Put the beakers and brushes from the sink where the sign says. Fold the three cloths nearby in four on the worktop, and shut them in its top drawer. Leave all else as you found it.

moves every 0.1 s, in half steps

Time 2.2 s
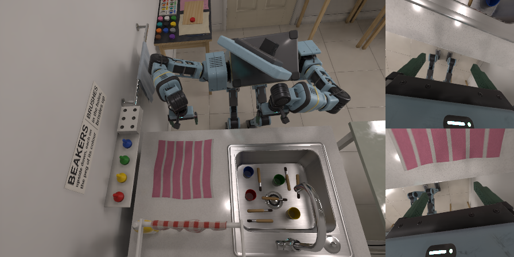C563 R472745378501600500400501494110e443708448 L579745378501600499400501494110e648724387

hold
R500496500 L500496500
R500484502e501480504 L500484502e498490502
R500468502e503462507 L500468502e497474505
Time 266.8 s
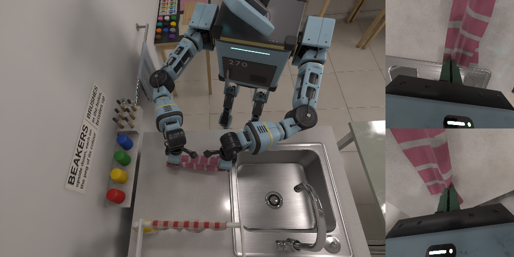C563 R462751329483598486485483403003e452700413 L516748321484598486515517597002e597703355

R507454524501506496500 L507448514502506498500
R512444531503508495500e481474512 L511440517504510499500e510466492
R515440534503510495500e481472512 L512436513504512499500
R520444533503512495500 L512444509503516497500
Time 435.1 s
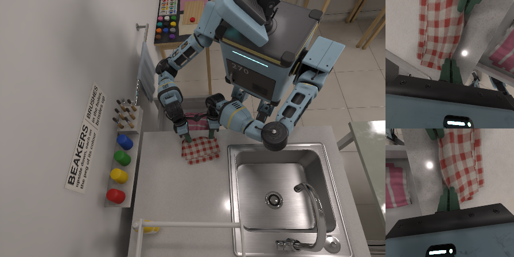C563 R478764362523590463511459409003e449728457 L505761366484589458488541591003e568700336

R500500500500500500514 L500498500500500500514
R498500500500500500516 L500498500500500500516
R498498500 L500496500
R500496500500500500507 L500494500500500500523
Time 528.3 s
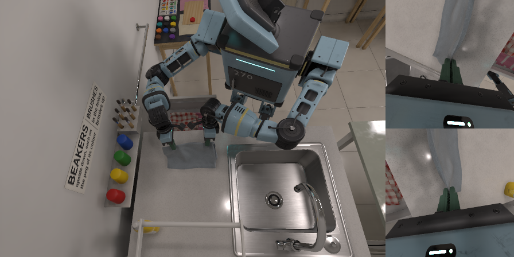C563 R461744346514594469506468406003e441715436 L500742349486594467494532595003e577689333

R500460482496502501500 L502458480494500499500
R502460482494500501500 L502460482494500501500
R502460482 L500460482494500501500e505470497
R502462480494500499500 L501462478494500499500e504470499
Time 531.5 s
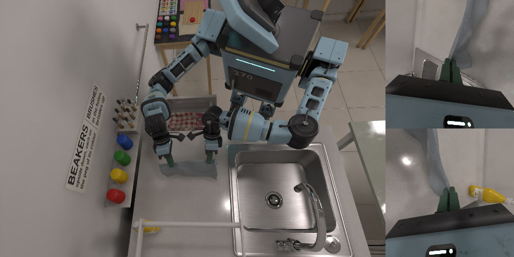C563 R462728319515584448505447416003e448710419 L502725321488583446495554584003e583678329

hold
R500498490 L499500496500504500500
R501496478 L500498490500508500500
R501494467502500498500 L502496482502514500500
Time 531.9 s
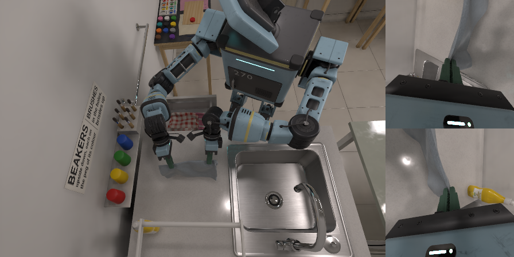C563 R463727316515584448506447416003e449709417 L502725320486583447497554584003e584678329

R501494467 L501496476502518500500
R502498492502500500500 L501496474500520500500
R499508522502502500500 L501498478500520500500
R497512542502502500500 L499498485500518500500
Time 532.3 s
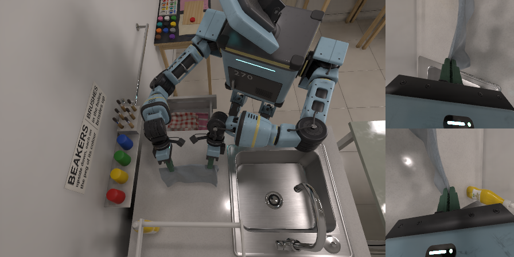C563 R463727315515585450505448415003e450708415 L502724315479584450510553584003e590678326

R498514549504500499500 L499500496502514500500e516496493
R498514547504498499500 L501506516502508500500
R500516541504498499500 L501510535504504501500
R498516536504500501500 L498512547
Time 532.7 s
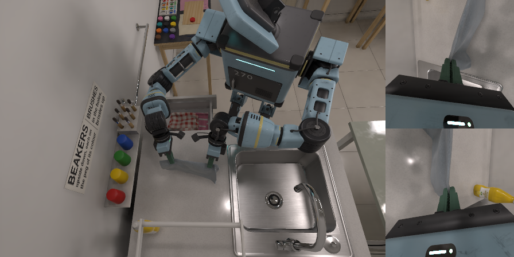C563 R462730324516586452505450413003e446712422 L502725318475585453515552584003e591678325

R497516532504500501500 L498512549504500499500
R498514528504500501500 L499514545
R498514528504500499500 L498514538504498499500
R500514529504500499500 L499514533504496499500
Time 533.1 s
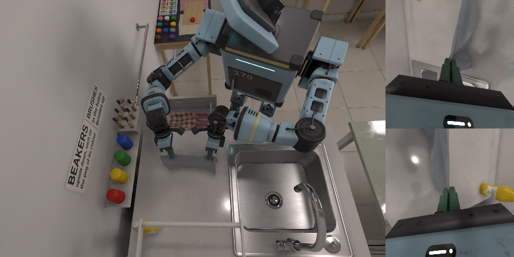C563 R462733330515587454505453412003e444714427 L502727326475586455515550585003e588680327

R500514529 L498514530504496499500
R501512523504500501500 L498514528502496498500
R499510516 L498514528502496498500
L500514529504496499500
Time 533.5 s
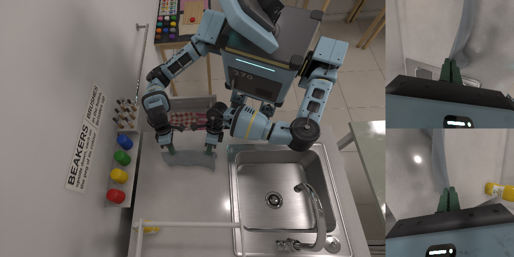C563 R462736336515589456505455411003e442715431 L501731334478587456513547587003e585682328

R500502502 L500514527504494499500e488500508
L500510520
L499506516502498500500
hold
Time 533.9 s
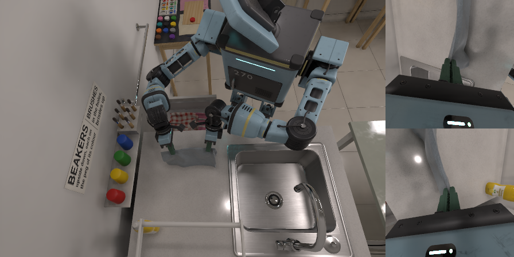C563 R461736336515589456505455411003e442715432 L501733338479588457510545589003e583682329

hold
hold
hold
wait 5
R501502504 L498498502498500498500
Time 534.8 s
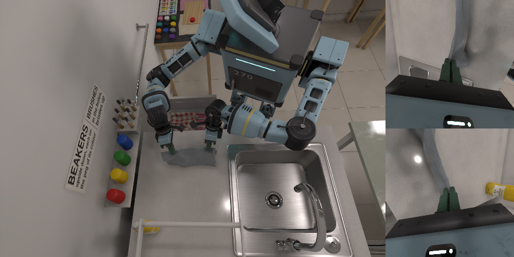C563 R462736336515589456505455411003e442715432 L501733339479588458510545589003e583682329

R502508511500500498500 L497496505499498496500
R501512516500502498500 L496494509497498493500
R500514520500502498500 L494492511498498491500
R499516522502502498500 L494492511498498491500
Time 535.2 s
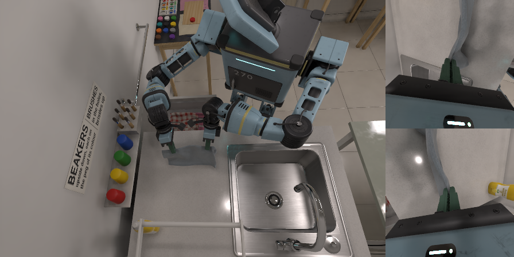C563 R462738339515589456504455411003e442716435 L501732340483588457511546588003e579681332

R501518523503502497500 L494492511498496491500
R502516521 L496492511496496491500
R502516521500502498500 L494492511496498491500
R501516523500502498500 L494492509498498491500
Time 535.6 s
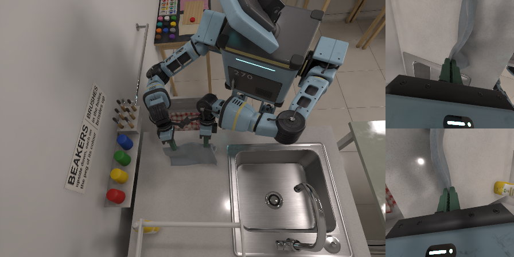C563 R462742344516589457502456410003e441718440 L499730342491588454512547588003e574679335

R501516523500502498500 L494492509498498491500
R501516523503502497500 L496492509497498493500
R502516521 L496494507499498496500
R501514516
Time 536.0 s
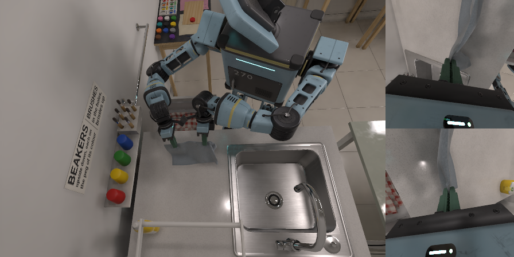C563 R462745348517589458500457410003e440719445 L498729344496588453513547587003e571678338

R501510513500502498500 L500500500500500498500
L500500500
R500502502500500500500
hold
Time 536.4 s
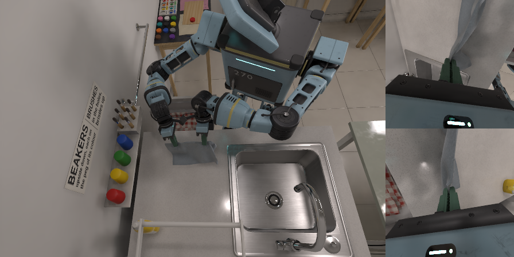C563 R462747351517589458499458409003e440720447 L498729344497588453513547587003e570678339

hold
hold
hold
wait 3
R499492494 L503500497498498500500
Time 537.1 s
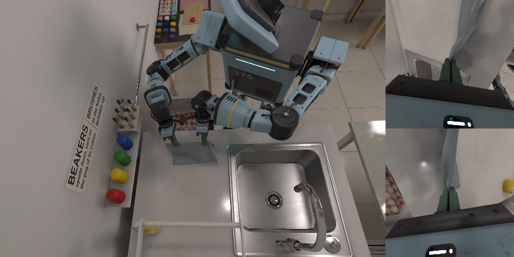C563 R462747351517589458499458409003e440720446 L498729344497588453513547587003e570678339

R499484487498500500500 L504498491498494498500
R498476481496500501500 L505498487497490495500
R497470475494500501500 L506498483497488493500
R498466473 L508498483497486493500e492490509
